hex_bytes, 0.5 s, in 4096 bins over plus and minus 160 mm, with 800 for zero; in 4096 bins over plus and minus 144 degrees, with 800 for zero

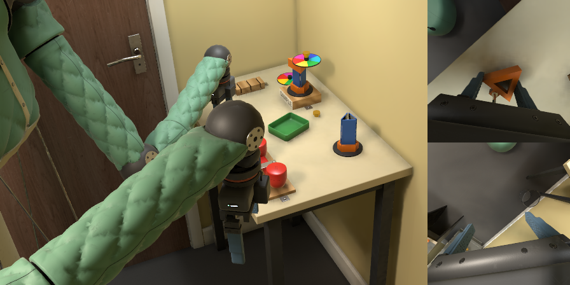R -21 686 708, 0 100 0, 24 0 97, 110. L -80 1045 1653, 0 100 0, 52 0 85, 62. Base. Camera 1072, -6 57 82, 99 11 0

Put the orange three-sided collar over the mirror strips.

8008008008008008000003698085368037FE744860800800800
